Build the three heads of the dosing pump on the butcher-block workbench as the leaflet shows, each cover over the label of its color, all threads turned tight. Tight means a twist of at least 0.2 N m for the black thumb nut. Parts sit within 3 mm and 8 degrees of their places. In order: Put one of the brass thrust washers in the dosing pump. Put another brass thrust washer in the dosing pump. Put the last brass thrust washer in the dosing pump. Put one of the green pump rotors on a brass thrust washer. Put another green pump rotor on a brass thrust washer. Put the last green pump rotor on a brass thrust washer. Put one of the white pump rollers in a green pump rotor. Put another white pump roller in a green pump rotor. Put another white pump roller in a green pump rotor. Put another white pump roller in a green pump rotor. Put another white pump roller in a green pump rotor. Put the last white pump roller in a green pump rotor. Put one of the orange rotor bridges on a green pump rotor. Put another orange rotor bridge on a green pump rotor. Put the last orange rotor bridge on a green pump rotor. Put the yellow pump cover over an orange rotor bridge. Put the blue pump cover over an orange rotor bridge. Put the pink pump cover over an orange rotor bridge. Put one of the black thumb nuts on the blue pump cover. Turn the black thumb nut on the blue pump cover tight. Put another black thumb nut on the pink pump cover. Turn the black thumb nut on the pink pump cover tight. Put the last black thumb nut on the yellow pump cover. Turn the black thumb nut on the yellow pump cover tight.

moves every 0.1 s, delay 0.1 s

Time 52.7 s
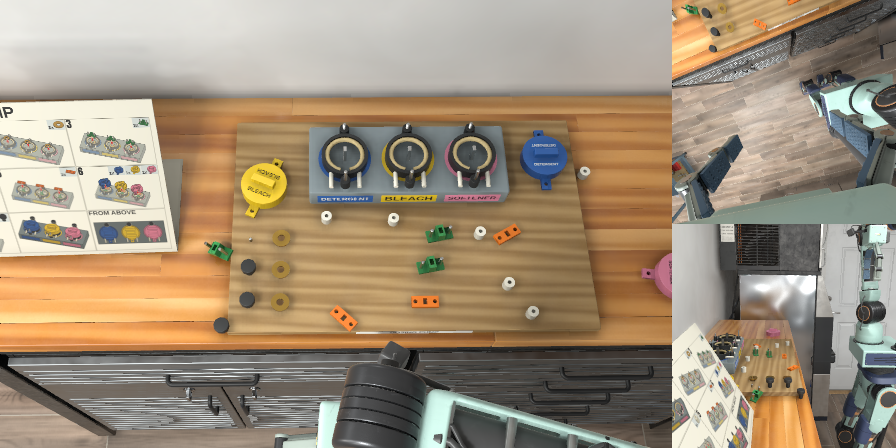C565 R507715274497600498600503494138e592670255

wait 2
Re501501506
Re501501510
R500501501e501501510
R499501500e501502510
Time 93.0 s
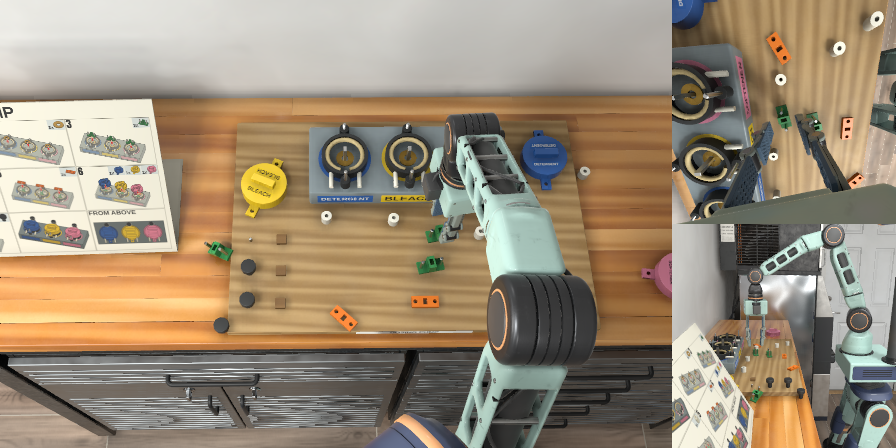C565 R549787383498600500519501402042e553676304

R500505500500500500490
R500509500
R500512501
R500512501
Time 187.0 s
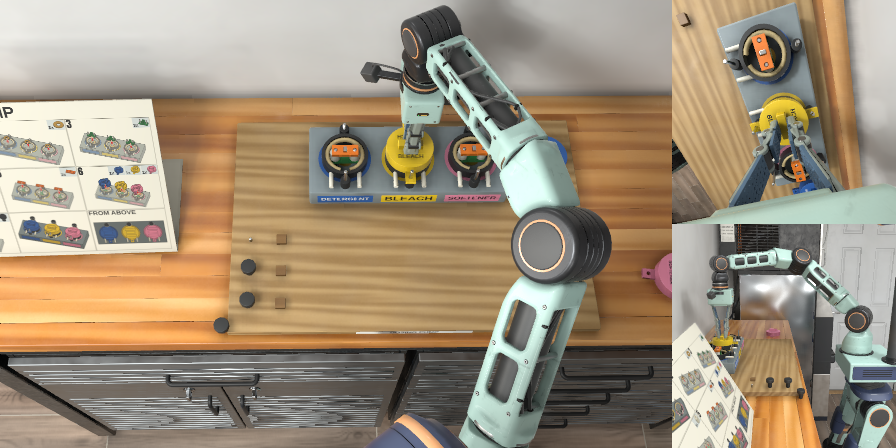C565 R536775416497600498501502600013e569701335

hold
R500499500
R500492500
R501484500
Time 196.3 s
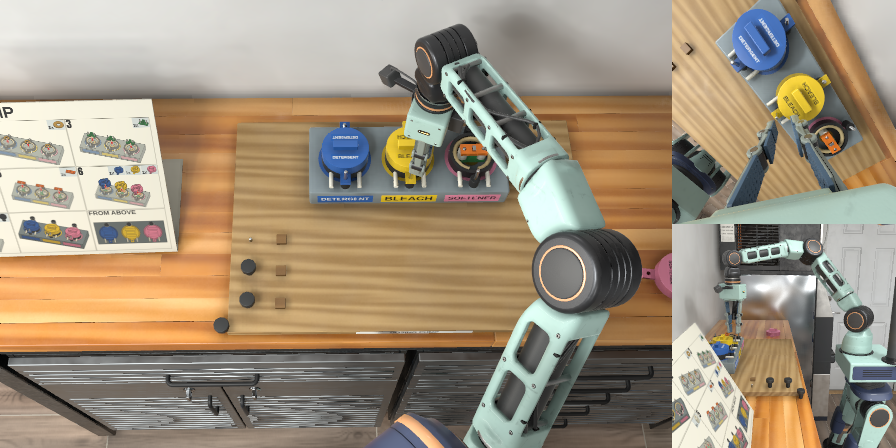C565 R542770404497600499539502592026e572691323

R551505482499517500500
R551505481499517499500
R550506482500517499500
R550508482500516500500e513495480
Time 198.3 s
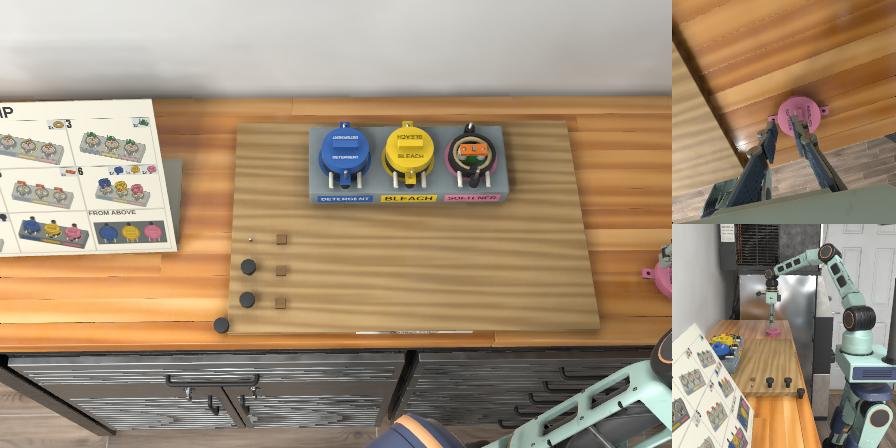C565 R652789365497600502599503490026e602694296

R512503496500504499500
R503500499
hold
hold
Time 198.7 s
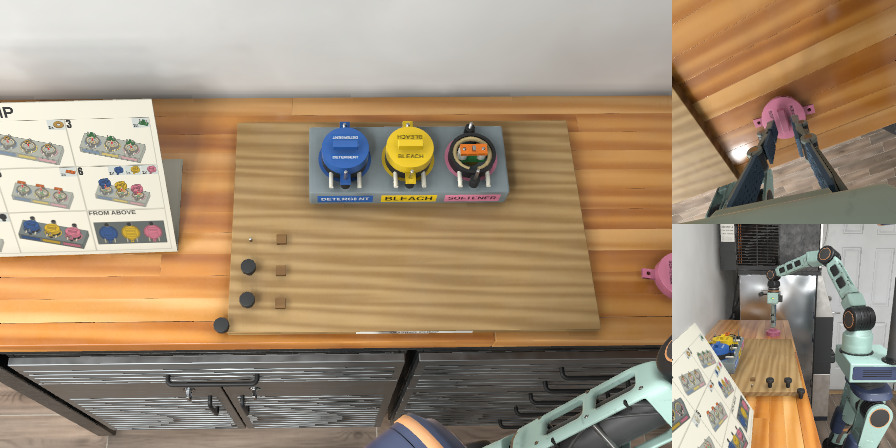C565 R657790364497600502599503485026e605696296

R500504500
R500508500
R500511500
R500511500
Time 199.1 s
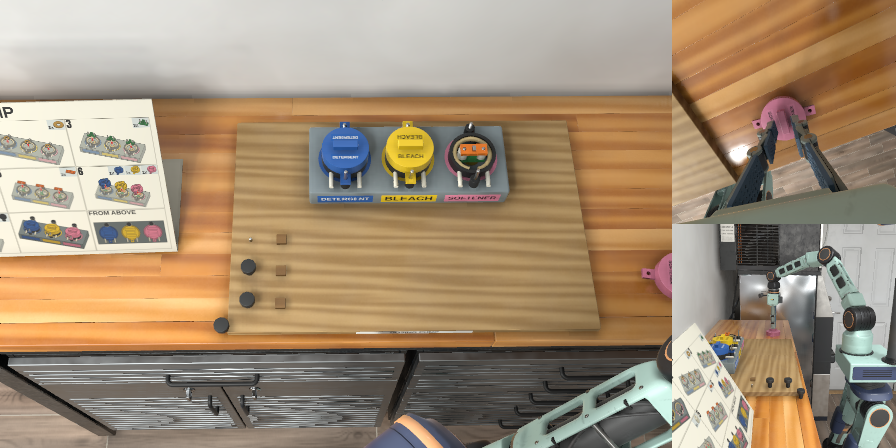C565 R657793364498600502599502485026e605696296

R500509501
R500506501
hold
hold
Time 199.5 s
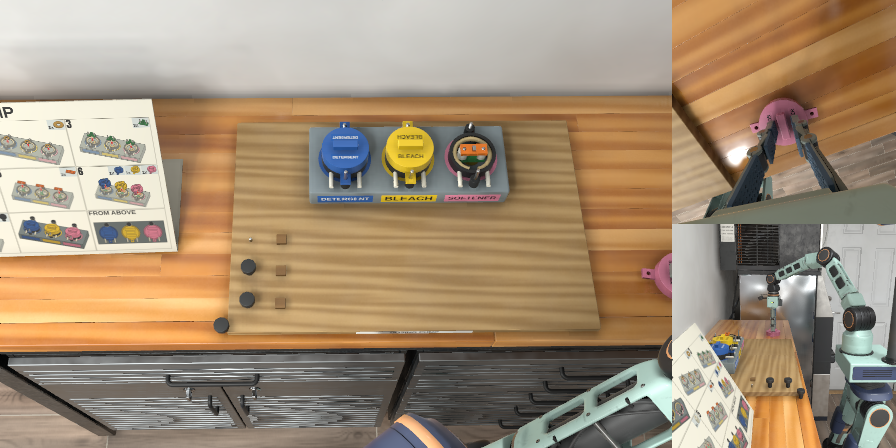C565 R657796364498600502599502485026e606698297

hold
R500500500500500500480
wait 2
R499499500
R498493501500499500500
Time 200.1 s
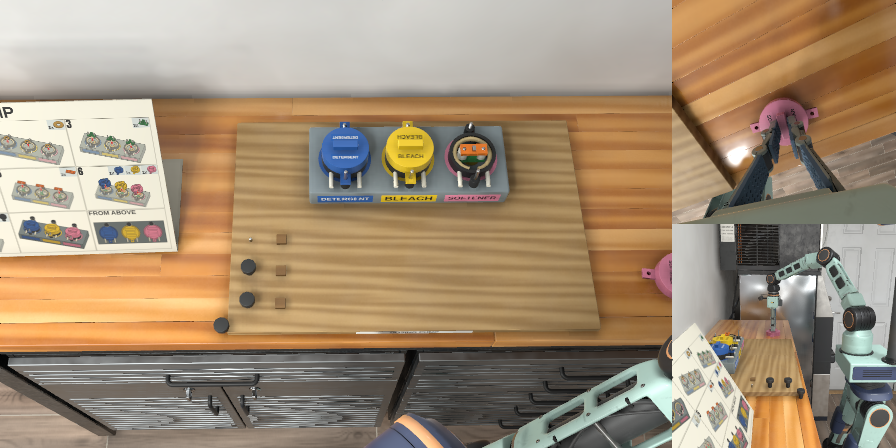C565 R657796364498600502599502485014e606698297

R495486503500497500500
R485485509500492500500
R474487515500486500500e493493501
R464487521499480500500e491493503
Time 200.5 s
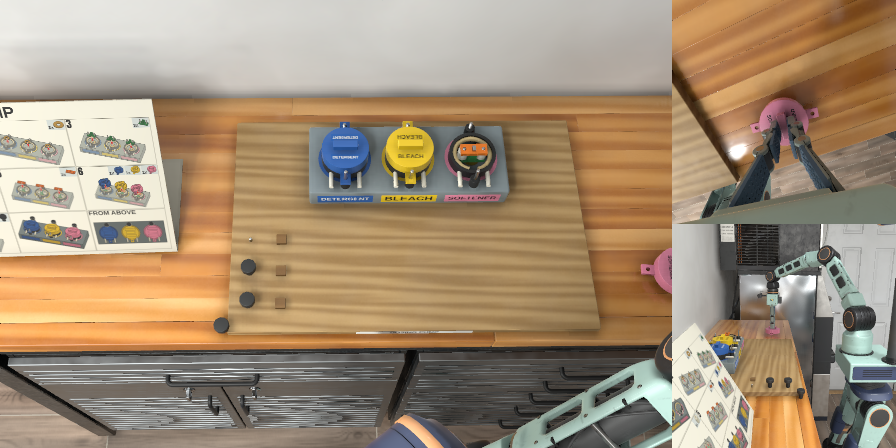C565 R653792366498600502600503491013e604696297

R458485525499477500500
R455486526500476501500
R454486527500475501500
R455485526500476500500
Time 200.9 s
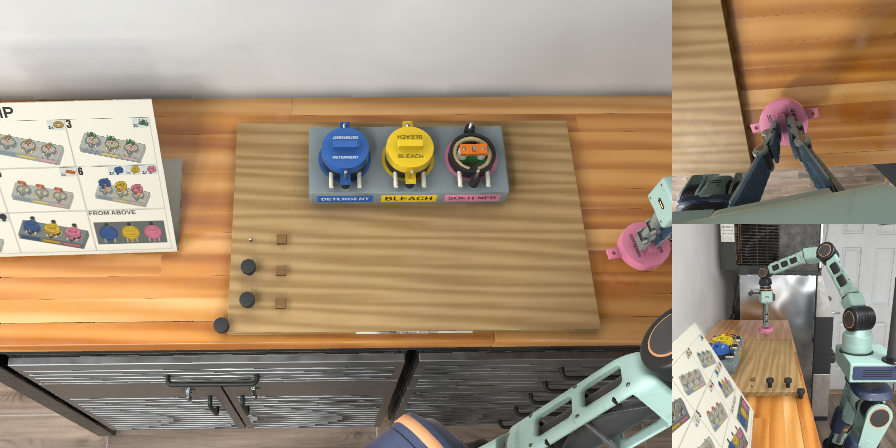C565 R635785376497600501597502525013e599692299

R455486526500476500500
R455486526500476501500
R456485527500476501500e494502514
R455485527500475501500e494504515
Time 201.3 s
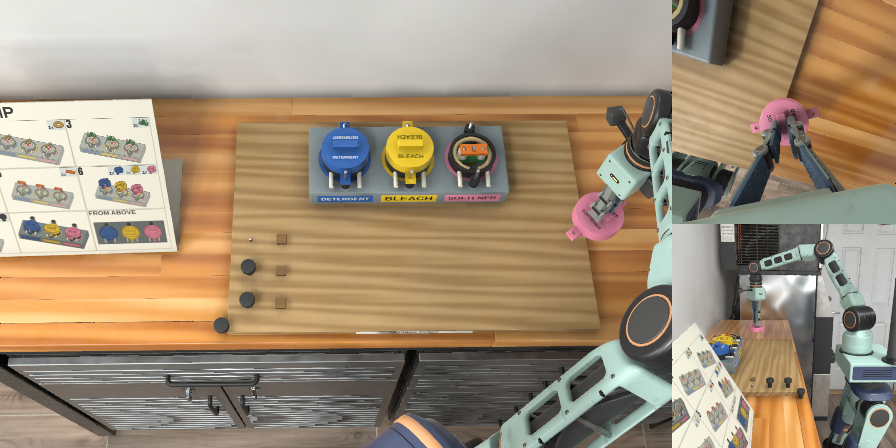C565 R615779387497600500581502559013e593691304

R455485527500475500500e492504517
R455486527500476500500
R455486527501476501500
R455486526501476501500
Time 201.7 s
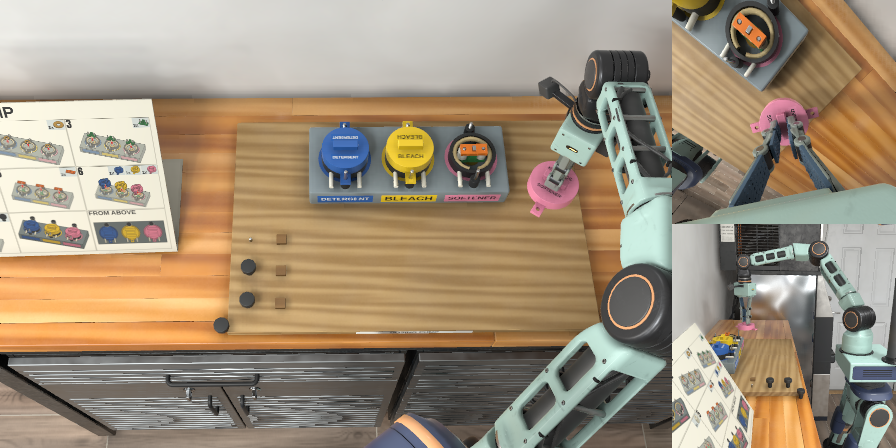C565 R595772399497600499553502585013e590693313

R455487526500476500500
R457490525500477500500
R460494524500479500500
R469497518501483500500
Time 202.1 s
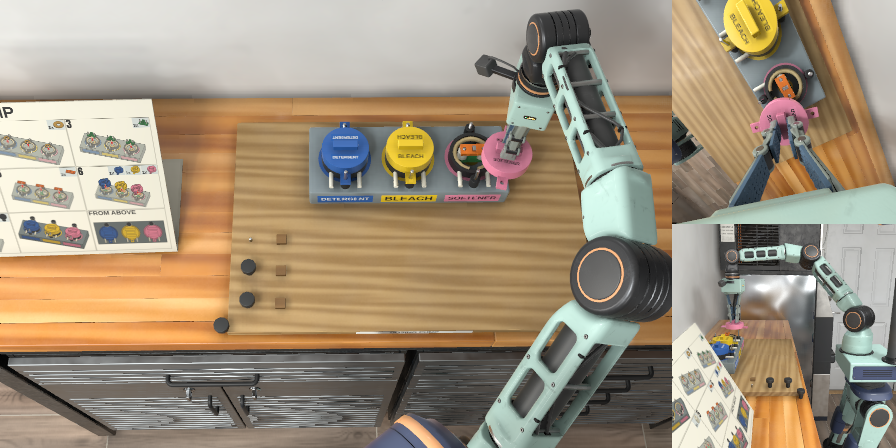C565 R575767410497600499519502598013e583697324

R478500513501488501500
R489501506501494501500
hold
hold
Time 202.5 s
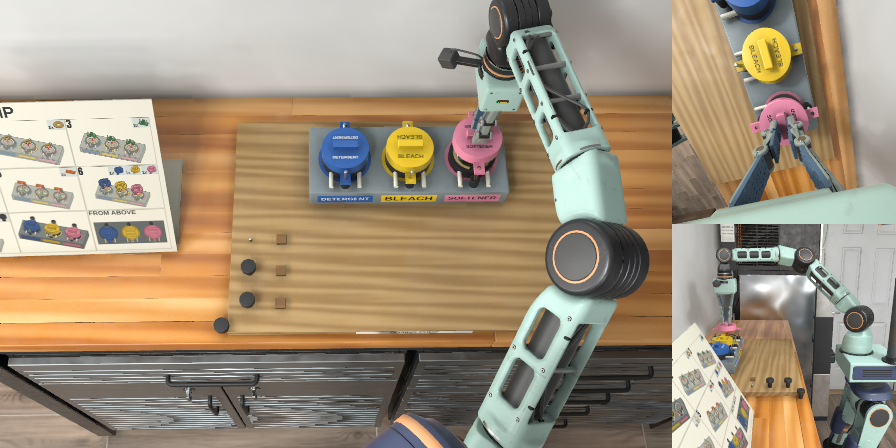C565 R565767416497600499500501600013e579700330

hold
hold
hold
R501501500
R501502500
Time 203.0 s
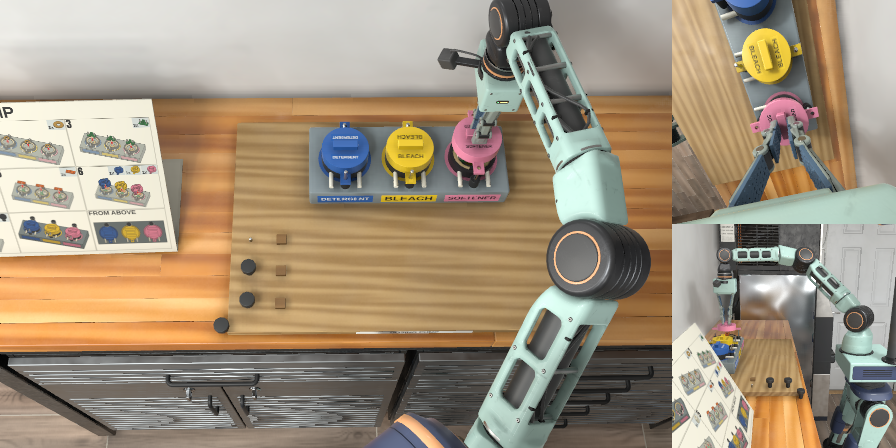C565 R565767416497600499500501600013e579700330

R501504500
R500505500
R500508500
R500511500e504504501
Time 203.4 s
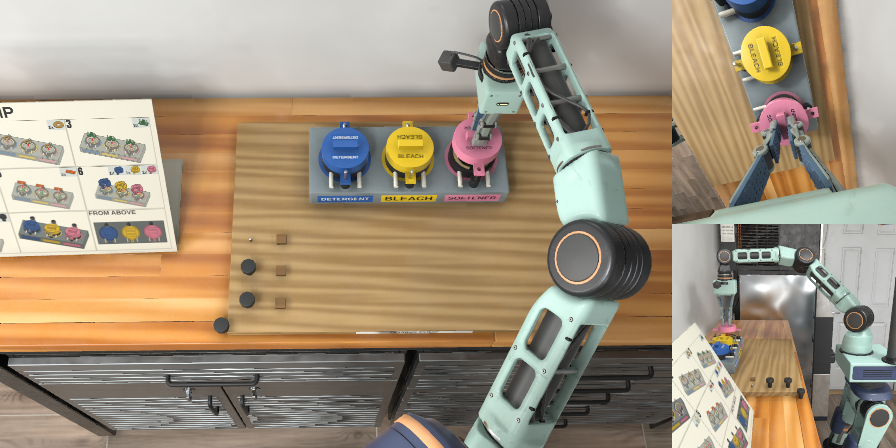C565 R565768416497600499500501600013e580700330

R500512500e505505501
R499512500
R500509500
R500506500
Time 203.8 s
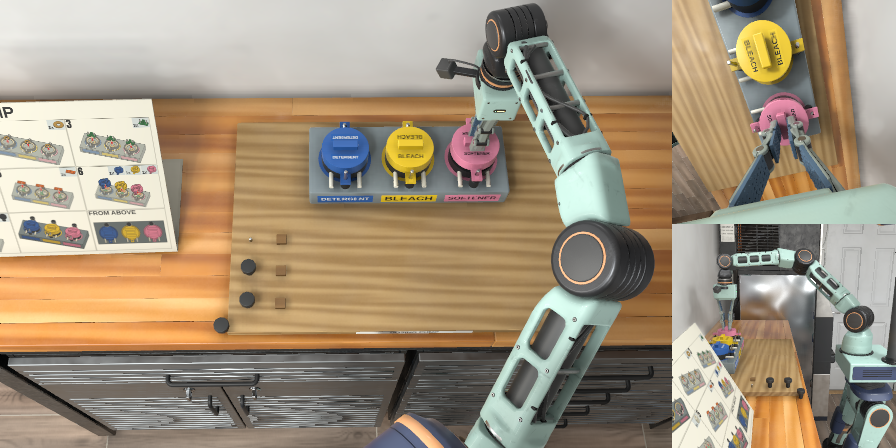C565 R565773416497600499500501600013e581702330

R500503500
hold
hold
R500500500500500500523
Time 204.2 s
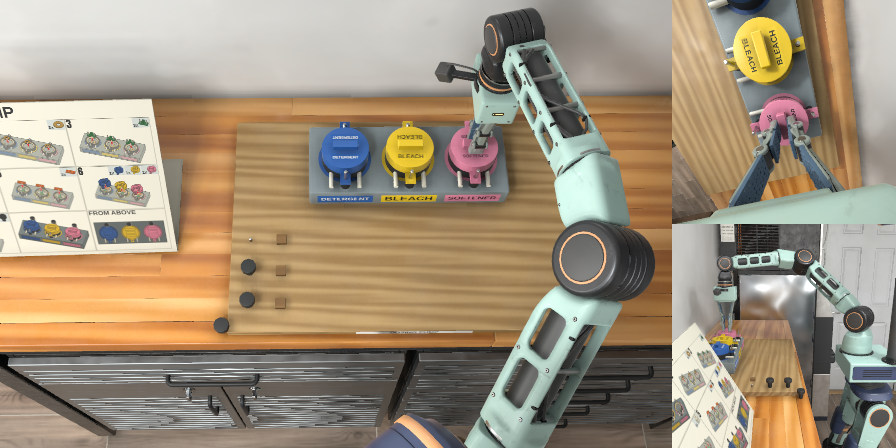C565 R565775416497600499500501600013e581702330

hold
hold
R500498500
R500491500
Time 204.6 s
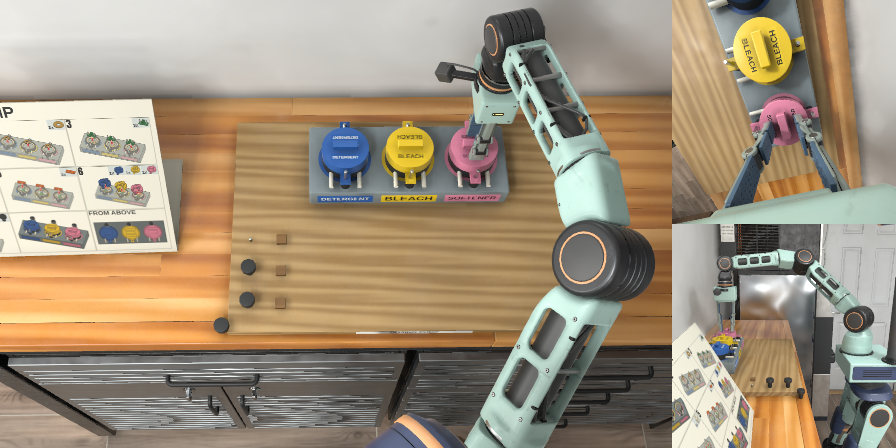C565 R565775416497600499500501600036e581702330

R499483499
R493483497500498499500
R486489493500496499500
R477496489500493500500
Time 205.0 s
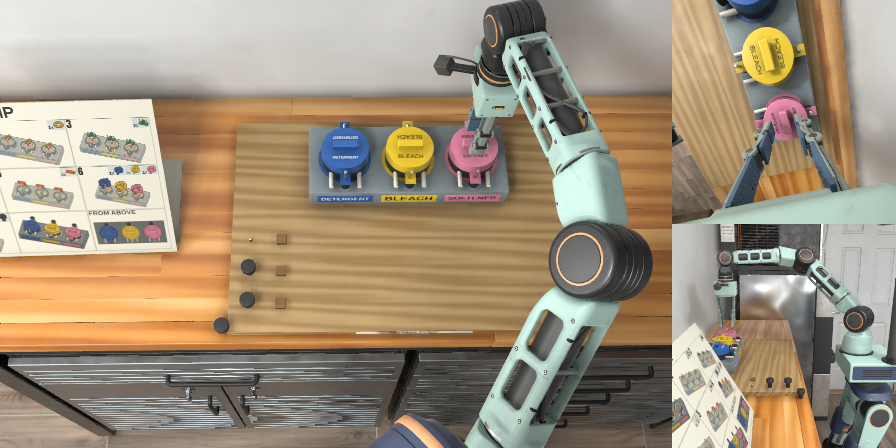C565 R563769415497600499498501600036e580700330

R470501485500491500500
R461505480499488500500
R455508477499486500500e494490492
R451509475500485500500e494491493
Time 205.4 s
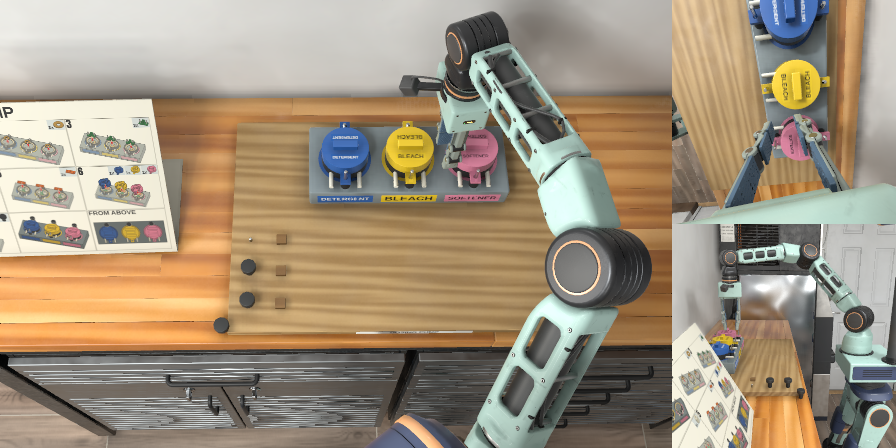C565 R548770408498600499482501598036e577696326

R453509476500485500500
R453509476499485501500
R452510476499485501500
R453510476500486501500
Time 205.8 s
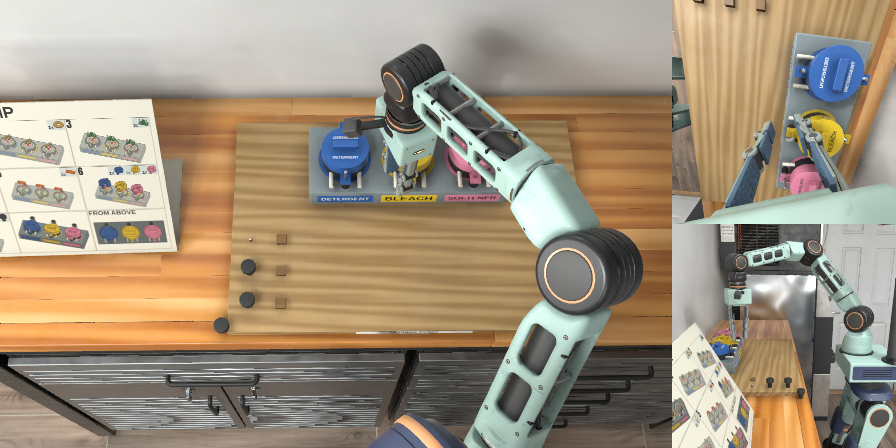C565 R527773397498600498460501592036e573692323

R452510476500485501500
R452510476500485500500
R452511476499485500500e485503510
R452511477499486501500e485505512
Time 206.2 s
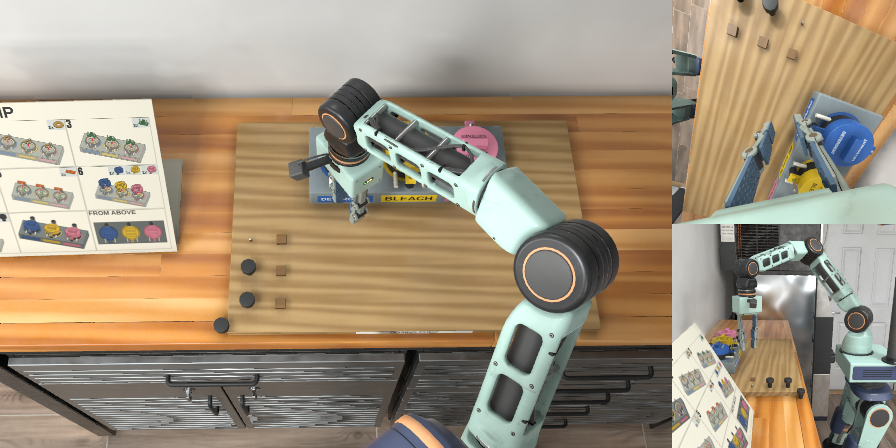C565 R506778386499600498441501580036e566690324

R453510477500486501500e482505512
R452510476500485501500
R452510476500485501500
R452510477500486501500
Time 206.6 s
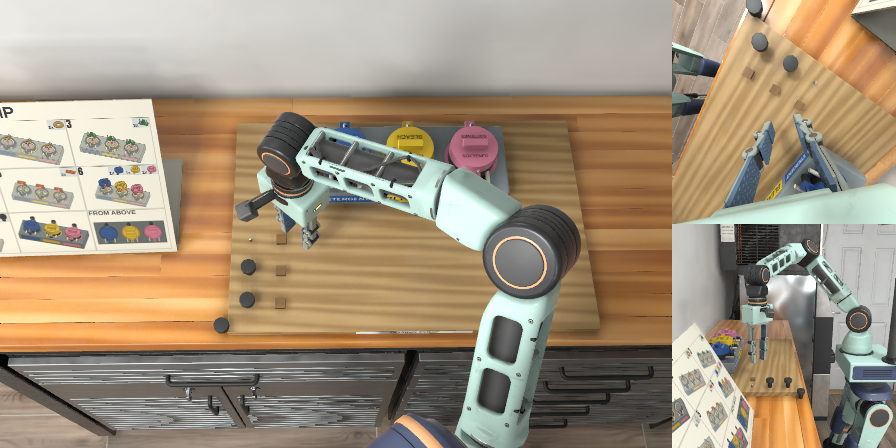C565 R484783375499600498424501565036e558693330

R455509478500487500500
R464507482500489500500
R476505488500492501500
R489502494
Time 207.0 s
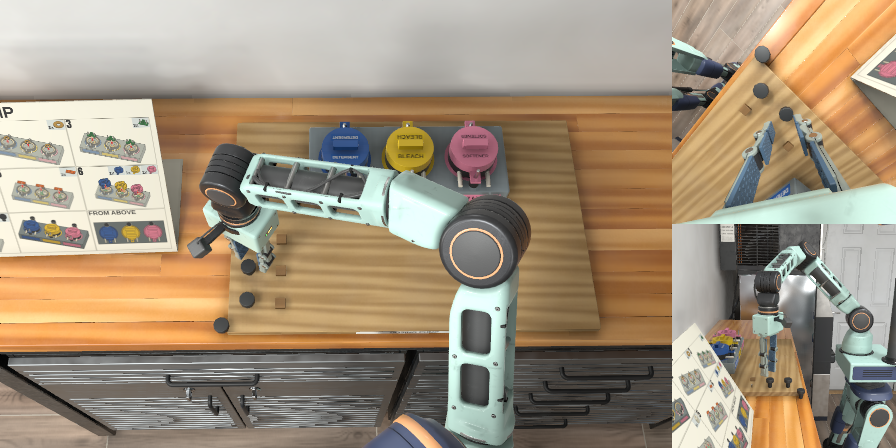C565 R467786366500600497414501550036e546696334

R497500499500499501500
hold
hold
R500504501500506500500
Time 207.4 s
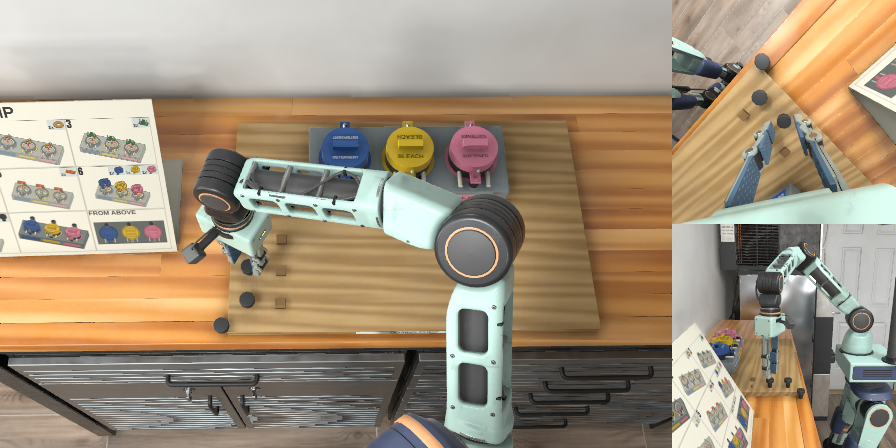C565 R465787366499600498412500548036e544696335

R500509501500511500500
R500511500500509500500
R501512499500505500500
R500509499
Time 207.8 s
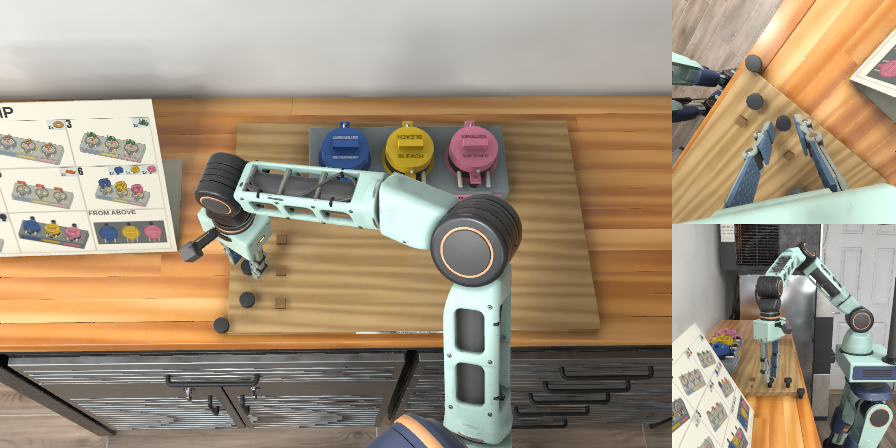C565 R465790366499600497419501558036e543696335

R500506500500501500500
hold
hold
hold
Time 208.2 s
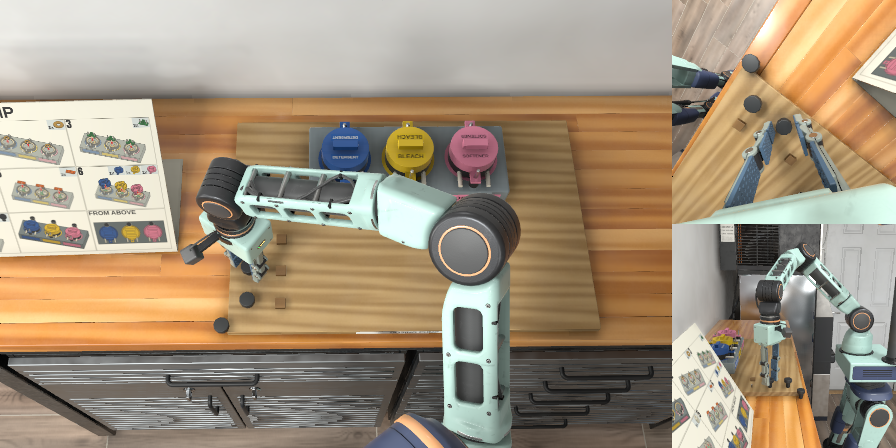C565 R465793366499600497420501560036e543697335

R500500500500500500480
hold
hold
R500499500
R501491501e503500500
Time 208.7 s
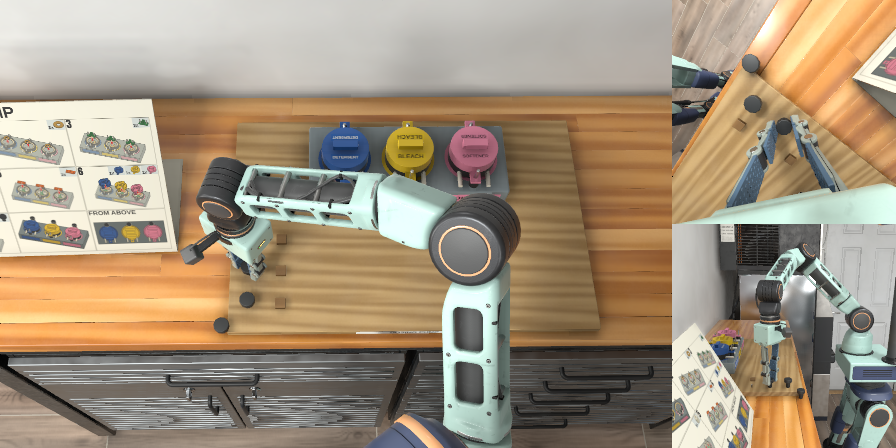C565 R465793366499600497420501560026e543697335

R501483502
R504482506500498500500
R507485510500496500500
R512487517500495500500
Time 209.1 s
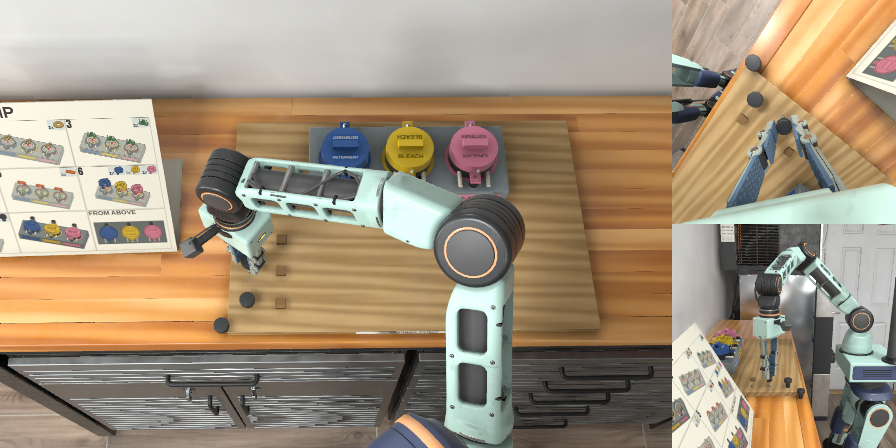C565 R466787367499600498419500559025e544696334

R517487524500494500500
R522486532500491500500
R525485538500489500500
R527484540500489500500
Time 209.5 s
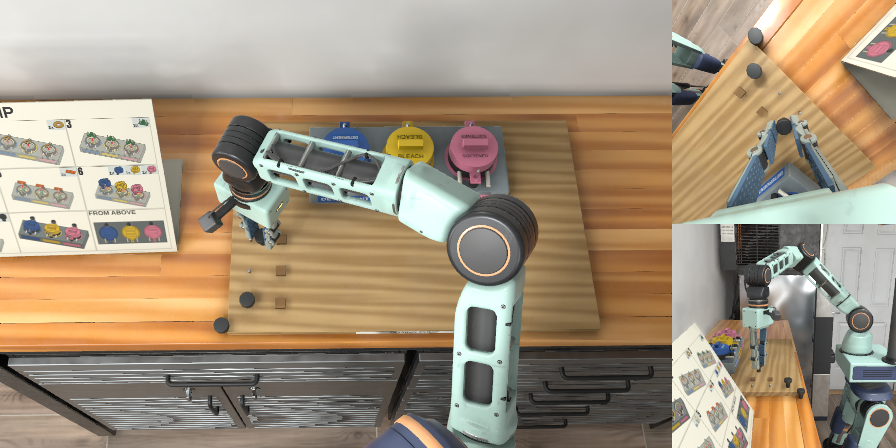C565 R472782375498600498414500552025e549697335

R528484541500489499500e509513510
R527484540501489499500e506514511
R526484540501488499500
R527483541501488500500
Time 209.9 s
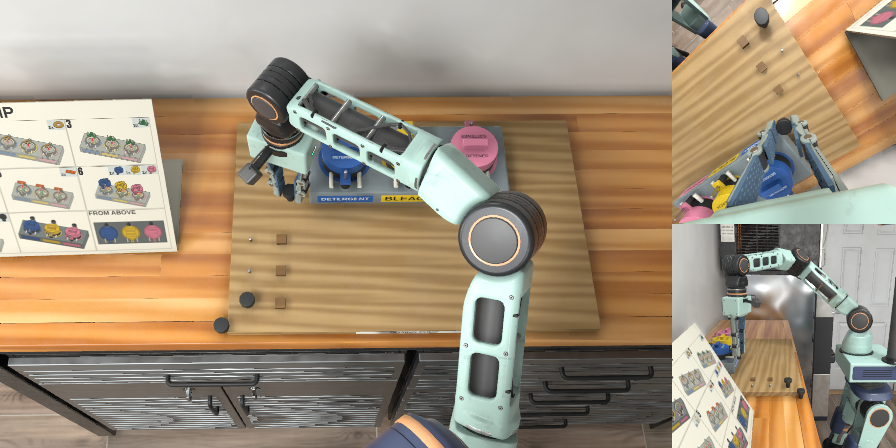C565 R485774395498600497406499534025e553703340

R527485541500489500500
R528487542500488500500
R527490541501488499500
R523495535501490499500
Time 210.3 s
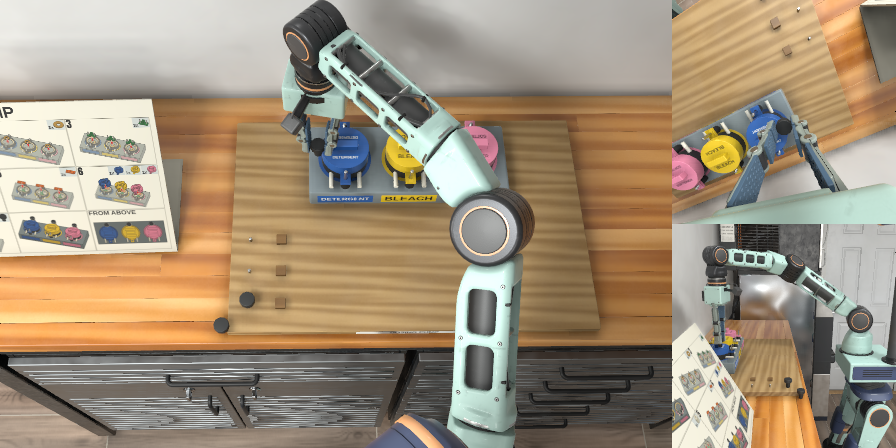C565 R498768413497600497401498516025e550710345

R518500529501492499500
R514505523501493499500
R510508516501495500500
R506513509501497500500
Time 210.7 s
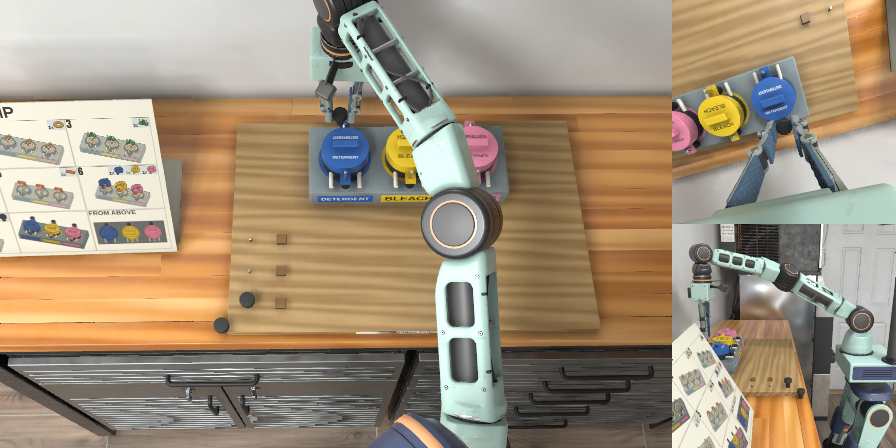C565 R507768426498600497400498503025e542718350

R502515504
R500511501
hold
hold
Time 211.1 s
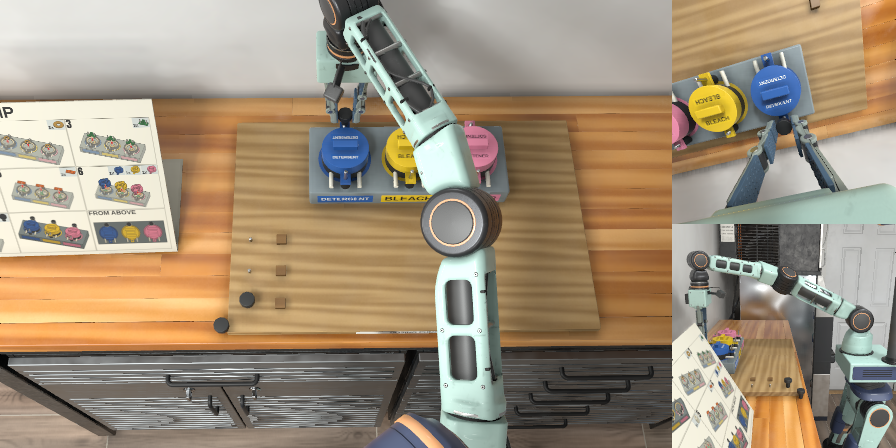C565 R508773429498600498400498501025e544720351

hold
hold
R499501500
R499504500
R500506500
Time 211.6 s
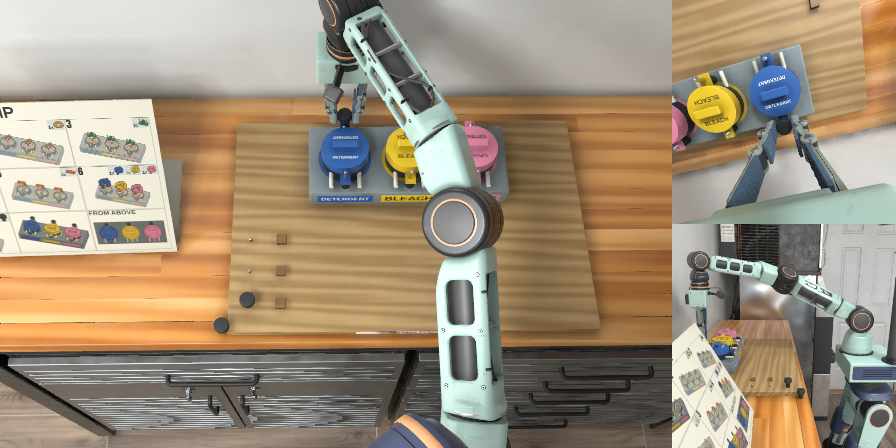C565 R508774429498600498400498501025e544720351

hold
R500502500500504500500
R500500500500523500500
R500500500500544500500e500500500
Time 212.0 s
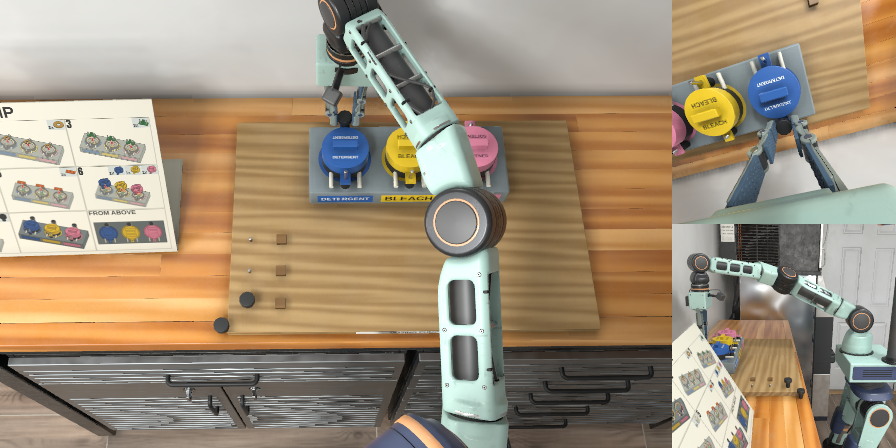C565 R508775429498600498400498508025e545720351

R500500500500553500500
R500500500500555500500
R500500500500554500500
R500500500500554500500
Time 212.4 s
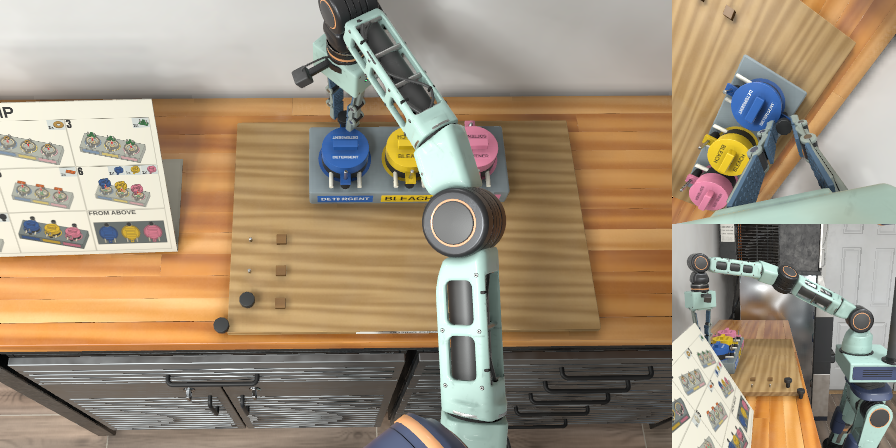C565 R508775429498600498436500577025e544719351

R500500500500554499500
R501501500500555499500e499499500
R501501499500555500500
R501501499500555500500
